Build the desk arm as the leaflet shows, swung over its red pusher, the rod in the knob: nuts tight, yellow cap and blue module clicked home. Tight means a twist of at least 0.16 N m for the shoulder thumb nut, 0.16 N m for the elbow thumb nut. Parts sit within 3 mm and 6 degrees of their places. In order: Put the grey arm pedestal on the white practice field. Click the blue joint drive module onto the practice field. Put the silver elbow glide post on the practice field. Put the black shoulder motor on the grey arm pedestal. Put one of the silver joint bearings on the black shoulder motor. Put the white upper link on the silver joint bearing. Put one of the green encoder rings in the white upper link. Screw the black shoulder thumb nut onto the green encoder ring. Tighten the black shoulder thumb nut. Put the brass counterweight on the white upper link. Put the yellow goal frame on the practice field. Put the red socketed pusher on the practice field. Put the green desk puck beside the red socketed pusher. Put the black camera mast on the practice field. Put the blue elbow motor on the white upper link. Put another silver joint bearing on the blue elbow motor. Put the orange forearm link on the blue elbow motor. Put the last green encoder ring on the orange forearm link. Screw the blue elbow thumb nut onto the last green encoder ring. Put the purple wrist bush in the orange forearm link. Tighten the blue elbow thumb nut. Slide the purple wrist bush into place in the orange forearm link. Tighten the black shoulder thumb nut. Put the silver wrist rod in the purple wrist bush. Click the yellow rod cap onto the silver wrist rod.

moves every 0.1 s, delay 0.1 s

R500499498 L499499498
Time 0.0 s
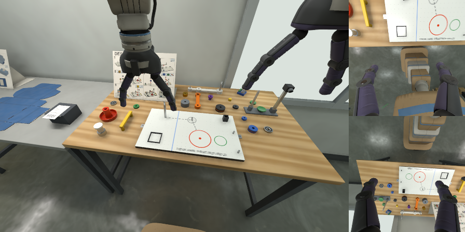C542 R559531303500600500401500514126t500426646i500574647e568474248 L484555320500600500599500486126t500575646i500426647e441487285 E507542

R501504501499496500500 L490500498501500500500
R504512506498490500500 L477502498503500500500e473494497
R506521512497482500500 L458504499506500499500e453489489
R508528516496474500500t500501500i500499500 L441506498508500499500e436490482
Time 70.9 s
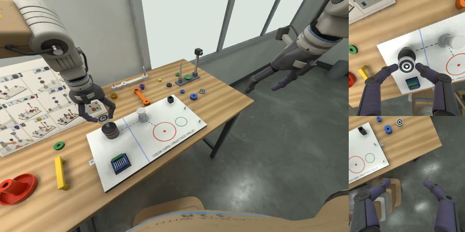C549 R571560327496596529599500514074t500454646i500545647e617494276 L434593326500600500595500532037t500527646i500473646e414508277 E487549

L499519498
L499520498
L499518499
L499513499
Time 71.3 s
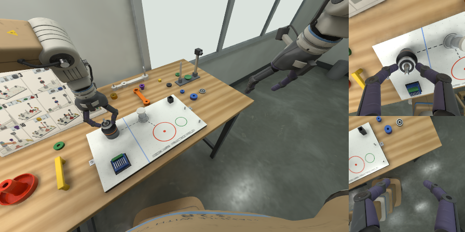C549 R571560327496596529599500514074t500454646i500545647e617494276 L434601326500600500595500532037t500527646i500474646e413511278 E487549

L499507499
L499503498
hold
hold
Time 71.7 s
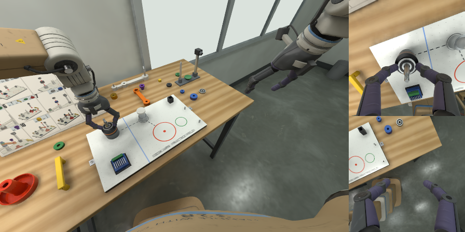C549 R571560327496596529599500514074t500454646i500545647e617494276 L434604326500600500595500532037t500527646i500474646e412514279 E487549

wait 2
Lt500495499i500506499
Lt500499500i500501500
Lt500502500i500498500
Lt500504500i500496500
Lt500508500i500492500
Lt500508500i500490501
Lt500505500i500489501
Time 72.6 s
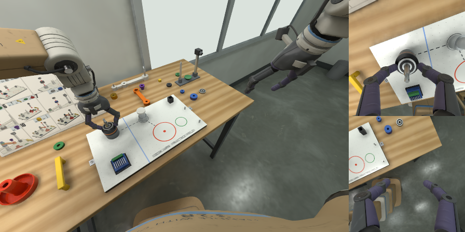C549 R571560327496596529599500514074t500454646i500545647e617494276 L434604326500600500595500532046t500533646i500470646e412514279 E487549

Lt500501500i500495501
L500491499500499499500i500500499
L499479499500497499500i500502500
L495464497499490500500
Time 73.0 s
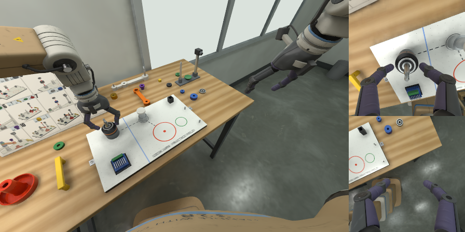C549 R571560327496596529599500514074t500454646i500545647e618494276 L434600326500600500594500534055t500536646i500464646e412512278 E487549

L487452494498481499500
L476450490498473498500t500495500i500505500e494473485
L463459485497468498500i500505500e485477481
L453469481497464498500t500499500i500501500e478482480
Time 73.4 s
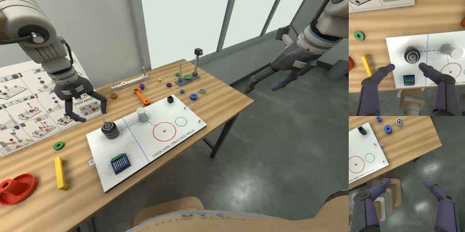C549 R571560327496596529599500514074t500454646i500545647e617494276 L427584324502600499581499559051t500534646i500466647e410504274 E487549

L448482479497463497500t500495499i500507499e471492480
L447494479498465497500t500499500i500501500
L444501478498465497500t500495499i500506499e467504479
L444506477498466497500t500501500i500499500e468506478
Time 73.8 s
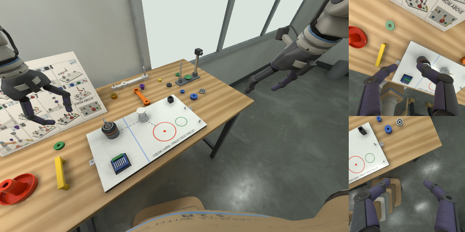C549 R571560327496596529599500514074t500454646i500545647e618494276 L406578316508600498540499592043t500530646i500471646e397500264 E487549

L445510478499468498500
L451511480499474499500
L462510484500482499500
L477507490500490499500
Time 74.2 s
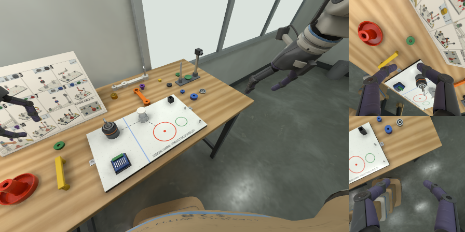C549 R571560327496596529599500514074t500454646i500545647e618494276 L384582309512599500498500600044t500530646i500470646e384503255 E487549

L491503496500496500500
hold
L502498499
hold
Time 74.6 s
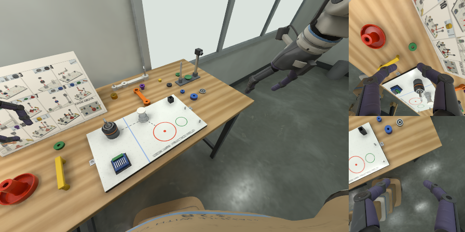C549 R571560327496596529599500514074t500454646i500545647e618494276 L380584307513599501492500600044t500531646i500470646e380505253 E487549

hold
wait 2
L502499500
hold
hold
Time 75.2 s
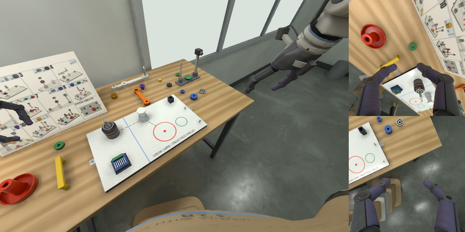C549 R571560327496596529599500514074t500454646i500545647e618494276 L380583307512599501492500600044t500531646i500470646e381505253 E487549

hold
B500500499
B502500494
B505500484
B509499473
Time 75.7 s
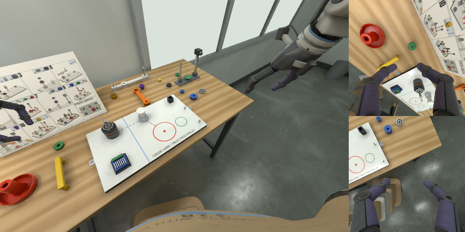C549 R571560327496596529599500514074t500454646i500545647e618494277 L381583308512599501492500600044t500531646i500470646e381505253 E487549

B512499462
B516499451
B519499441
B521498434
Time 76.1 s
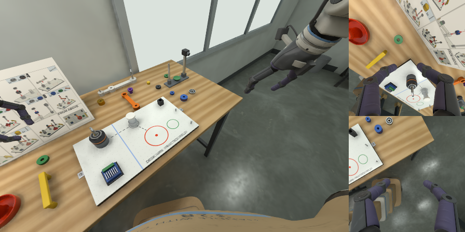C549 R571560327496596529599500514074t500454646i500545647e618494277 L381583308513599501492500600044t500531646i500470646e381505253 E487549

B523497429
B525497423
B526497420
B526497418
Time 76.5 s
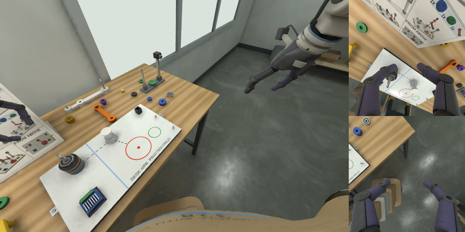C549 R571560327496596529599500514074t500454646i500545647e618494276 L381583308513599501492500600044t500531646i500470646e381505253 E487549

B525497420
B525498422
B524498425
B522498430
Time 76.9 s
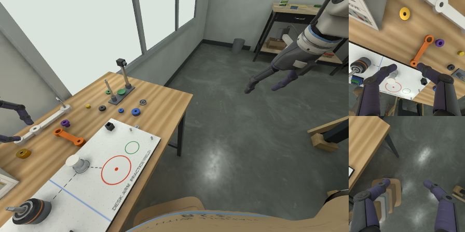C549 R571560327496596529599500514074t500454646i500545647e618494276 L381583307512599501492500600044t500531646i500470646e381505253 E487549

B520498438
L501498498 B517498447
B514499456
B511500468
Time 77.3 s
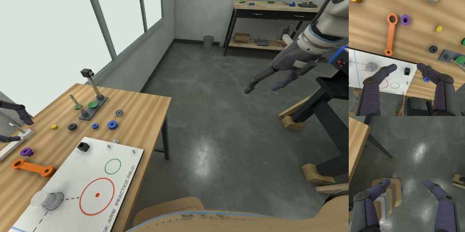C549 R571560327496596529599500514074t500454646i500545647e619494275 L381583307512599501492500600044t500531646i500470646e381505254 E487549

B507500479
B503499491
hold
hold
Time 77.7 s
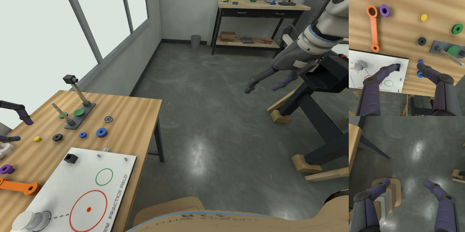C549 R571560327496596529599500514074t500454646i500545647e618494276 L381583307512599501492500600044t500531646i500470646e381505252 E487549

hold
hold
L491503495500496500500
L480507490500490499500
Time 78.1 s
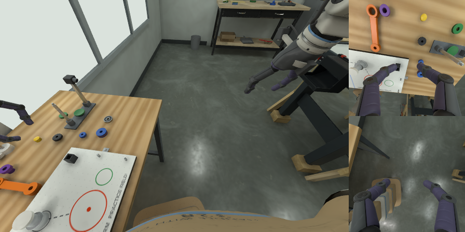C549 R571560327496596529599500514074t500454646i500545647e618494276 L381583308512599501492500600044t500531646i500470646e381505253 E487549

L468512485501481498500
L460515481501474498500
L457516479501470498500
L457517479501467497500
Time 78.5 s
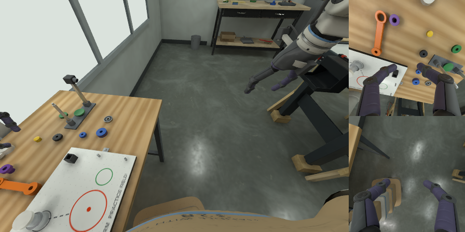C549 R571560327496596529599500514074t500454646i500545647e618494276 L368588303514599505468500595044t500531646i500470646e374510247 E487549

L458517480502466498500
L459516481502466498500
L460516481502466499500
L458516480503466499500
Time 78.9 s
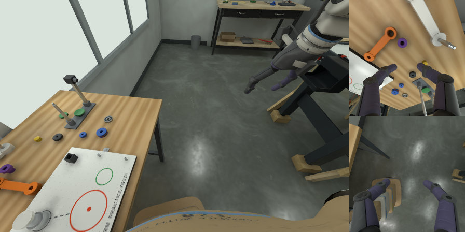C549 R571560327496596529599500514074t500454646i500545647e618494276 L350596295514598514428500569044t500531646i500470646e367518238 E487549

L457516480503467499500
L458516481503470500500
L466513484502478501500
L476508488501486501500
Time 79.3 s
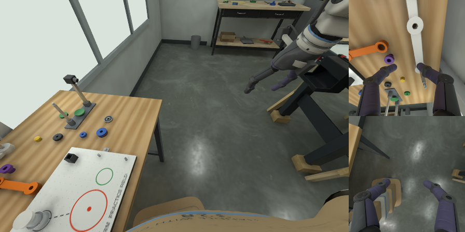C549 R571560327496596529599500514074t500454646i500545647e618494277 L332603288507597523404501528044t500531646i500470646e364525232 E487549

L488503494e500508506
L497500498500498501500
hold
hold
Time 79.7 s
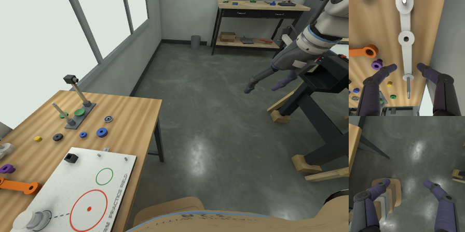C549 R571560327496596529599500514074t500454646i500545647e618494276 L325606285504597524401500515044t500531646i500470646e363528233 E487549

hold
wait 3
L502498499
L503498500
hold
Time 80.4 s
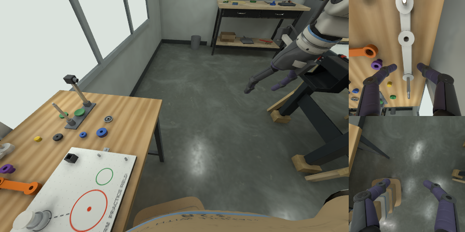C549 R571560327496596529599500514074t500454646i500545647e618494277 L325606285503597524401500515044t500531646i500470646e363528233 E487549

hold
hold
L501508500501500500500
L501518501
L502524500
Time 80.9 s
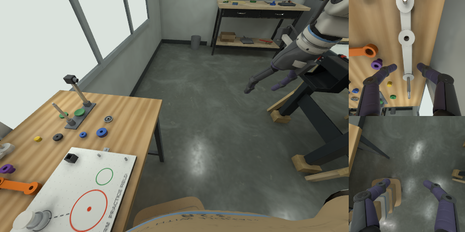C549 R571560327496596529599500514074t500454646i500545647e618494276 L325608285503597525401500515044t500531646i500470646e363529232 E487549

L502523500
L501519499
L501511499
L502504499
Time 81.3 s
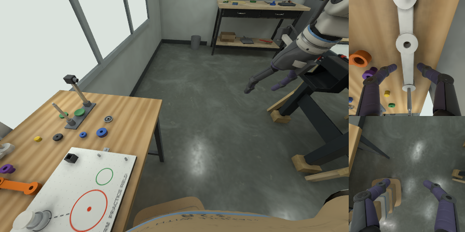C549 R571560327496596529599500514074t500454646i500545647e618494276 L325618286504597525401500515044t500531646i500470646e363534233 E487549

hold
hold
L501498499t500495500i500504500
L501498499500500499500
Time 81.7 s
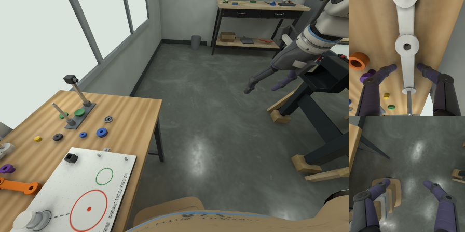C549 R571560327496596529599500514074t500454646i500545647e618494276 L325620286503597525401500515044t500531646i500470646e363535233 E487549

Li500504500
Lt500495500i500504500
Li500504500
Lt500496500i500504500
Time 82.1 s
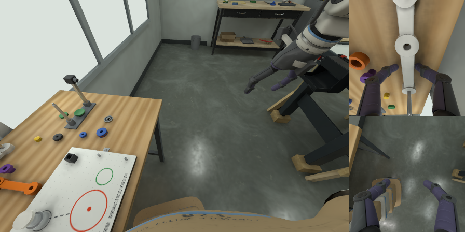C549 R571560327496596529599500514074t500454646i500545647e618494276 L325620286504597525401501515033t500524646i500475646e363535234 E487549

Lt500501500i500504500
Li500504500
Li500504500
Li500504500
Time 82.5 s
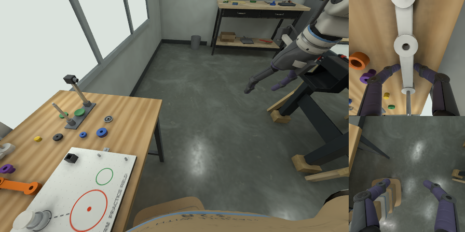C549 R571560327496596529599500514074t500454646i500545647e618494276 L325620286504597525401501515029t500524646i500479646e363535234 E487549

Li500499500
Lt500492498i500510497
Lt500481493i500524489
Lt500472487i500538478
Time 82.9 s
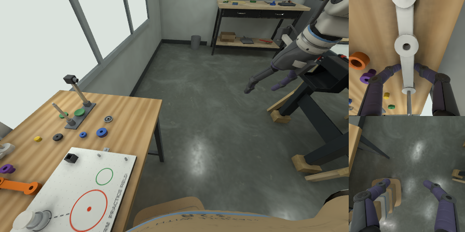C549 R571560327496596529599500514074t500454646i500545647e618494276 L325620286504597525401501515024t500522646i500482646e363535234 E487549

Lt500471486i500540476
Li500540476
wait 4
L501497499
hold
hold
hold
L502487499501500500500
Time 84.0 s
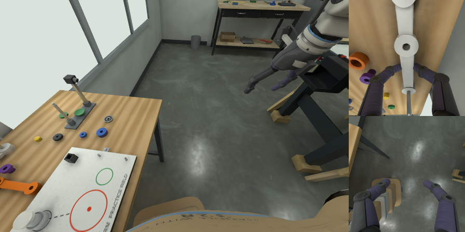C549 R571560327496596529599500514074t500454646i500545647e618494276 L325620286504597525401501515021t500521645i500483645e363535234 E487549

L504475500502501500500
L513467502502504500500
L526463504501507500500
L541466507500510500500
